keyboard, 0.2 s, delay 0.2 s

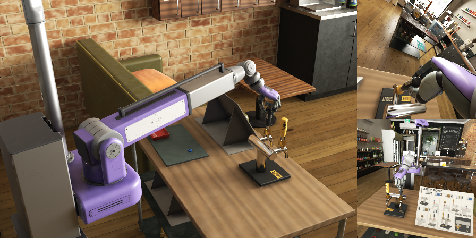R 365 829 1649, -1 100 -1, 100 1 -5, 19, tips 17 29 121, 23 65 122, 6 62 123, -8 30 72, -16 31 63. Base. Camera 1886, -2 46 89, 100 4 0

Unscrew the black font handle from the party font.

> q22 x15 middle 0 -1 0 ring 0 -1 -2 little 0 1 -1
